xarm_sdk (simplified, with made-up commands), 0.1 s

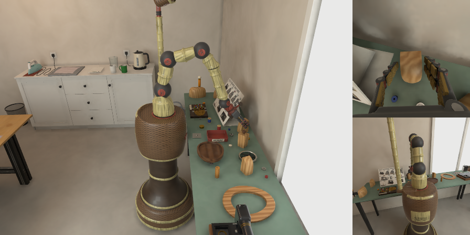R 624 182 79, 54 37 -76, 56 -83 -1, 74. Base. Camera 563 -1614 1083, -23 85 -48, 97 24 -3
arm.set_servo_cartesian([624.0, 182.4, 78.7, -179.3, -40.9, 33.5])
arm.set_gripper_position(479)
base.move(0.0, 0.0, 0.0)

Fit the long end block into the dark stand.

arm.set_servo_cartesian([628.5, 185.7, 70.8, -179.4, -41.1, 33.5])
arm.set_gripper_position(451)
